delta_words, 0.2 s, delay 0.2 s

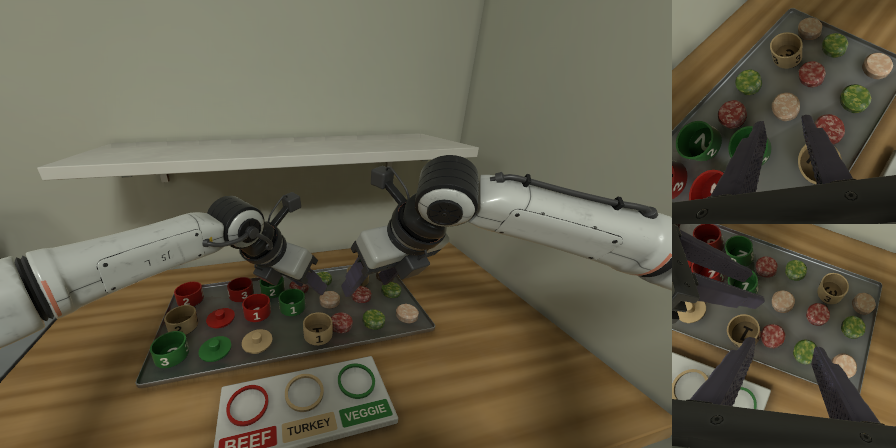R 57 310 431, -25 83 50, 89 0 45, 69. L -54 365 502, 33 78 52, 84 0 -54, 43. Base. Camera 466, 0 41 91, 100 0 0

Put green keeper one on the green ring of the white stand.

R right 27 down 15 away 78 tipaway 5 cw 3 tipleft 2 close 9 L left 25 down 9 away 18 ccw 3 open 26
